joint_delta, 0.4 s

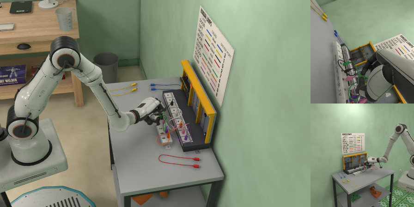R joints 13 29 131 -14 -67 -3, 693 -22 895, 70 -14 -70, 61 62 49, 0, tips 25 51 154, 27 79 157, 9 64 89, -14 61 79, -31 60 72. Torso joints 510. Base. Camera 66 -1074 2033, 37 66 -65, 89 -45 4

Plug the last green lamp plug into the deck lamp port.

R405499478737566247501t502514494i502486492m500499501r499500500l501500500 B500500500
